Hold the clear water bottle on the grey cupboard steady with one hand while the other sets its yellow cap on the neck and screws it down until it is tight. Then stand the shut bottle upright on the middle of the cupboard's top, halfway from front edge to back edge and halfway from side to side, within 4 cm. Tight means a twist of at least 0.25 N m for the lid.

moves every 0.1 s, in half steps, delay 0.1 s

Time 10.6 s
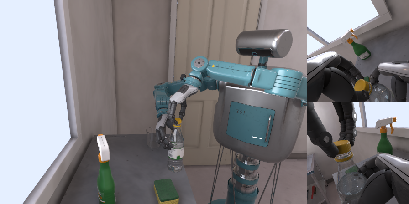C517 R524597423557561445431499428054t516511624i522580625m504581625e517572540 L525572424500600500574500567023t515472624i521434625m504434624e609532407

L500506500
hold
L500500500500500500500
hold
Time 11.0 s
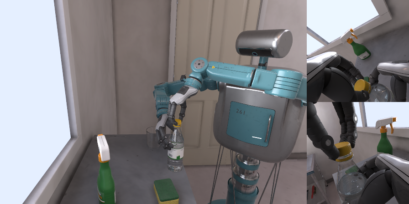C517 R524597423557561445431500428054t516511624i522580625m504581625e517572540 L525573423500600500574500567022t515472624i521434625m504434624e609532407

hold
hold
hold
Rt502532493i498478495m501488497
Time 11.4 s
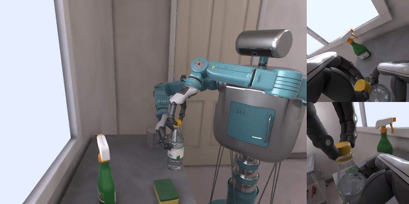C517 R524597423557561445431500428054t516511624i522580625m504581625e517572540 L525573423499600500574501567022t515472624i521434625m504434624e609532407

hold
L501500503501526498500t504470489i499522492
L503502504501562498500
L503502499501588498500e534506439
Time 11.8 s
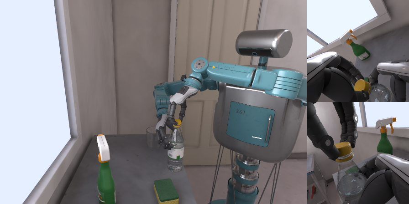C517 R524597424557561445431499428054t515511624i520579625m504580625e517572540 L525572424500600500582500557023t515472624i521434625m504434624e611533403

L504502497501596498500
L503502499500598500500e522512462
L502502501502598501500e513514477
L501502498501596498500e496520503
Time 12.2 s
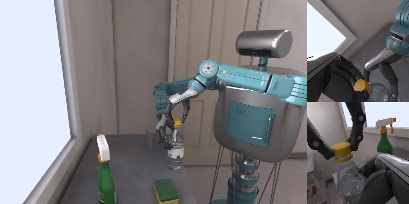C517 R524597423557561445431499428054t515511624i520579625m504580625e517572540 L525573424500600499600500492022t515472624i522434625m504434624e616535394

L501502498501594498500e479524525
L500502500500582500500t502484495i499512496m500504499e469508542
L500502500500558500500t500499500i500501500m500501500
L502502501500532500500t500501500i500499500m500499500
